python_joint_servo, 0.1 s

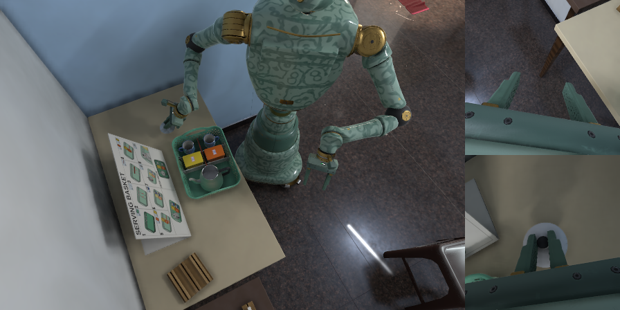R joints -32 39 10 112 25 -92 -59, 229 -557 76, 14 -63 -77, -98 -22 1, 17. L joints 44 41 -69 115 41 -85 -92, 481 149 177, 63 -10 -77, -15 -99 1, 68. Torso joints 431. Base. Camera 947 -126 1310, -44 -6 -90, -14 99 0
right.servo_j([-0.566, 0.681, 0.169, 1.961, 0.429, -1.607, -1.031])
right.gripper.move(0.017)
left.servo_j([0.764, 0.714, -1.204, 2.010, 0.721, -1.479, -1.605])
left.gripper.move(0.068)
torso.move(0.431)
base.move(0.000, 0.000, 0.000)

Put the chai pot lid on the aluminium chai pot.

right.servo_j([-0.552, 0.679, 0.181, 2.118, 0.503, -1.760, -1.056])
right.gripper.move(0.000)
